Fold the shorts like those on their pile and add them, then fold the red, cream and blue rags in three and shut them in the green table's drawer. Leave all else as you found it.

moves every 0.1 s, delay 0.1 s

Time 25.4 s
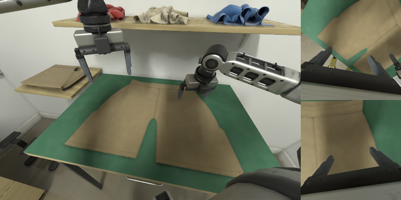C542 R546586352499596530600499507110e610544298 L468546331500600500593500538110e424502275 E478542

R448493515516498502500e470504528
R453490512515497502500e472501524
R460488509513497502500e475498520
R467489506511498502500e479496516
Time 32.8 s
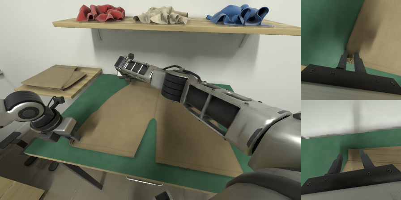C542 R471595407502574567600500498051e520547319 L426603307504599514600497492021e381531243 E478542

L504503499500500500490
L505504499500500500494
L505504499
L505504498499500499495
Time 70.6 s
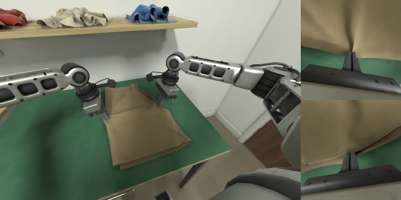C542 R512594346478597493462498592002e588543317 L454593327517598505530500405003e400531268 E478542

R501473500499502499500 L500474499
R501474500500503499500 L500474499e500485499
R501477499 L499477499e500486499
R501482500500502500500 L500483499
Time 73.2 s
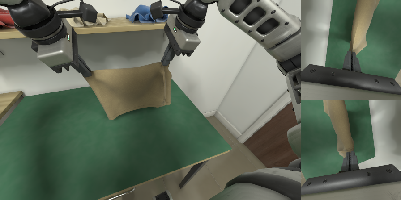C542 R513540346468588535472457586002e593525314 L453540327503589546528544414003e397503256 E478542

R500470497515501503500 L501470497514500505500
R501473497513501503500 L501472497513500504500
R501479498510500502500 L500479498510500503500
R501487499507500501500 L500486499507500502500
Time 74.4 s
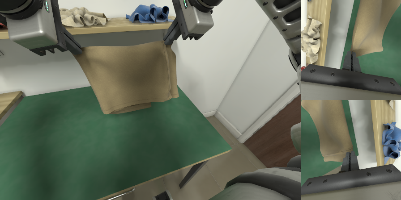C542 R513523345464574557476434571002e594521313 L454524325496573568523567429003e395497251 E478542

hold
hold
hold
hold
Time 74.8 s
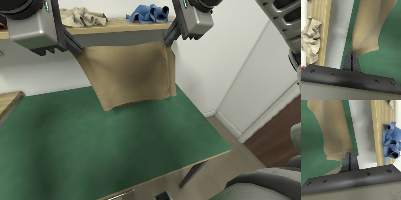C542 R513524345464574557476434571002e594521313 L454524325496573568523567429003e395497251 E478542

hold
hold
hold
hold
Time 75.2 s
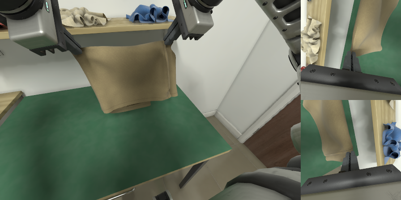C542 R513524345464574557476434571002e594521313 L454524325496573568523567429003e395497251 E478542

hold
hold
hold
hold
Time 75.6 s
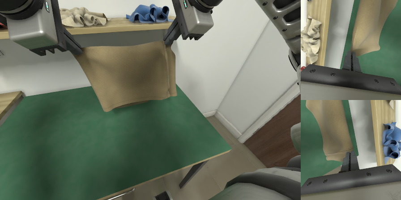C542 R513524345464574557476434571002e594521313 L454524325496573568523567429003e395497251 E478542

hold
hold
hold
hold
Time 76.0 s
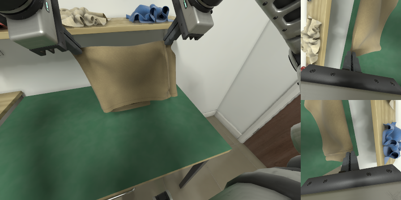C542 R513524345464574557476434571002e594521313 L454524325496573568523567429003e395497251 E478542

hold
hold
hold
hold
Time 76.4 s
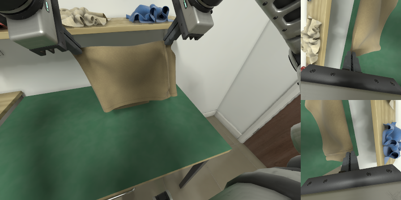C542 R513524345464574557476434571002e594521313 L454524325496573568523567429003e395497251 E478542

hold
hold
hold
hold
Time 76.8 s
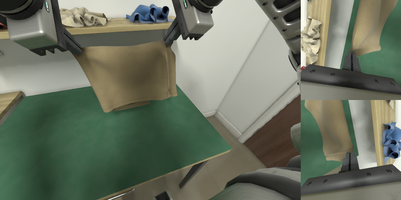C542 R513524345464574557476434571002e594521313 L454524325496573568523567429003e395497251 E478542

hold
hold
hold
hold
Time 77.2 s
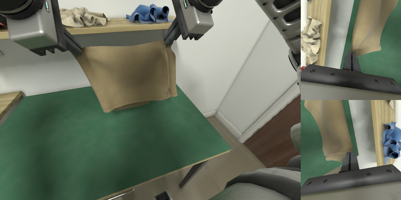C542 R513524345464574557476434571002e594521313 L454524325496573568523567429003e395497251 E478542

hold
hold
E511501
E538502
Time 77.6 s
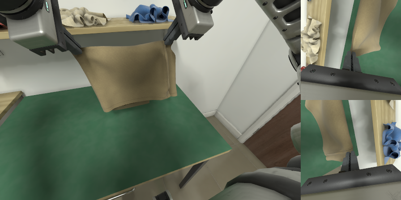C542 R513524345464574557476434571002e594521313 L454524325496573568523567429003e395497251 E478542

E572504
E600505
E612506
E603506
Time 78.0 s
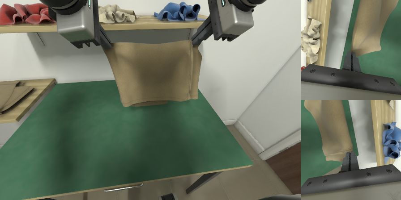C543 R540523339478574564494434575002e611520289 L477523334512573567506567426003e403496275 E492543

R500500500501500500500 E576504
hold
hold
hold
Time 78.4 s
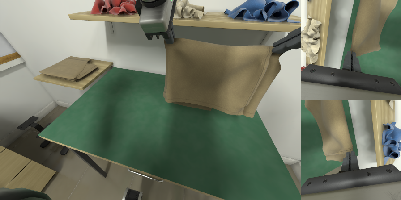C544 R576523318502573568521433572002e625520245 L516523336535573558479567429003e426496307 E513544

hold
hold
hold
hold
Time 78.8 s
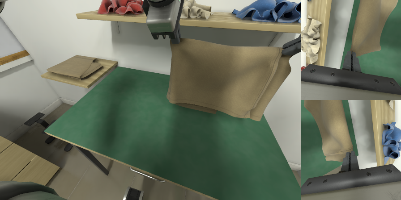C544 R578523316504573568523433571002e626520242 L519523335536573557477567429003e428496309 E514544

hold
hold
hold
hold
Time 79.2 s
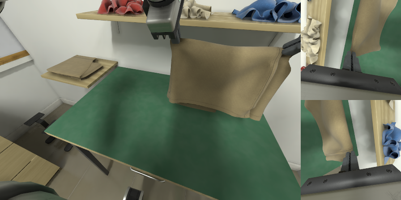C544 R578523316504573568523433571002e626520242 L519523335536573557477567429003e428496309 E514544

B500500501
B499500504
B497500511
R500499499 B496500518
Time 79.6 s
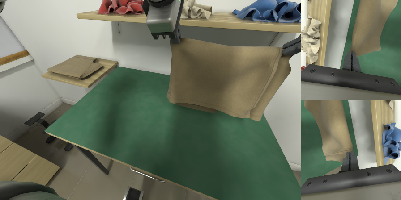C544 R578523316504573568523433571002e625520242 L519523335536573557477567429003e428496309 E514544

B494500526
L499500500 B493500532
R499500500 B491500539
B490499545
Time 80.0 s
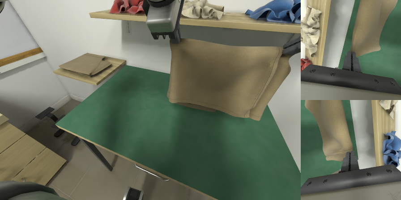C544 R578523316504573568523433571002e625520242 L519523335536573557477567429003e428496309 E514544

L499499500 B488499551
R500499500 B487499557
B486499562
B485499567
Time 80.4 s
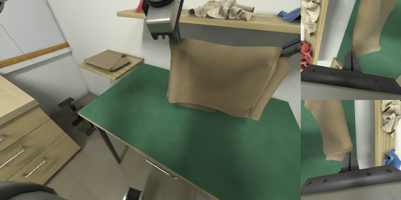C544 R578523316504573568523433571002e625520242 L518523335536573557477567429003e427496309 E514544

L499500500 B484499571
B483499575
B482499578
B481499581
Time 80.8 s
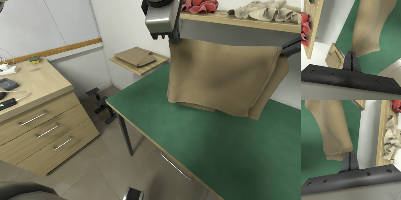C544 R578523316504573568523433571002e625520242 L518523335537573557477567429003e427496309 E514544

R499500500 B481499584
B481498585
B481498586
R501499499 L500499499 B480498586
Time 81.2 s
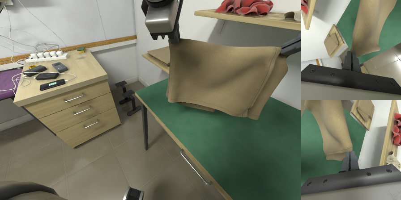C544 R578523316504573568523433571002e625520243 L518523335537573557477567429003e427496309 E514544

L500499499501499500500 B480499586
B481499585
B481499584
B481498582
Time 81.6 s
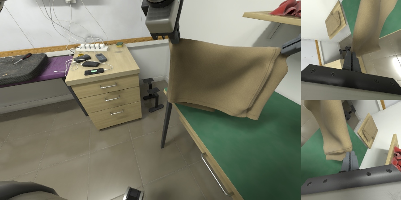C544 R578523316504573568523433571002e625520243 L518523335536573558478567429003e428496309 E514544

B482498579
B483499576
B484499573
B485499569
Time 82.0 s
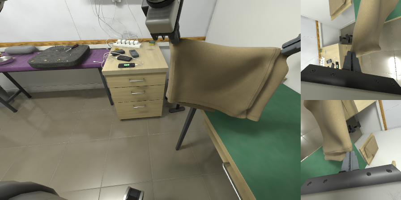C544 R578523316504573568523433571002e625520243 L518523335536573558478567429003e427496309 E514544

B485499564
B486499558
B488500553
R501500499 B490500548
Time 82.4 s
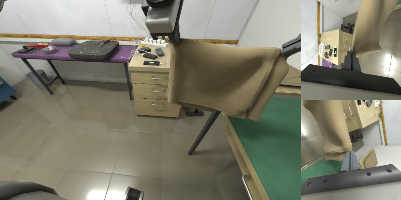C544 R578523316504573568523433571002e625520243 L518523335536573558478567429003e428496309 E514544

B491500541
B492499534
L501499499 B493500528
B495500521
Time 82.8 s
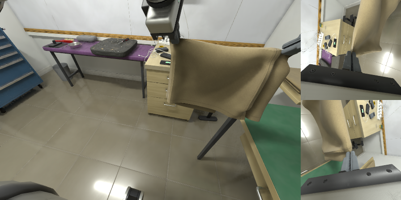C544 R578523316504573568523433571002e626520242 L518523335536573558478567429003e428496309 E514544

B497500514
R501500499 L501500500500501500500 B499500507
Le500497498 B502500502
B508500500
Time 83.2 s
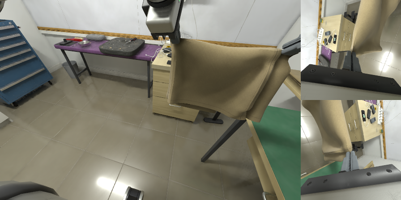C544 R578523316504573568523433571002e626520242 L519523335536573558477567430003e428496309 E514544

B515500500
B523500500
B530500501
B537500501
